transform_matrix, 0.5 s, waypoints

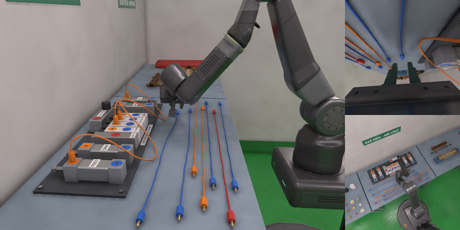R 536 -170 856, 3 -76 -65, 100 4 0, 24. Base. Camera 457 857 1194, 9 -93 -34, -100 -9 -1
matrix: -0.022 0.999 0.029 0.536 0.646 0.036 -0.763 -0.170 -0.763 0.002 -0.646 0.856; gripper: 0.024
base: 0.000 0.000 0.000

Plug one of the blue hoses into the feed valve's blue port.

matrix: -0.017 1.000 0.021 0.537 0.646 0.028 -0.763 -0.217 -0.763 0.001 -0.646 0.822
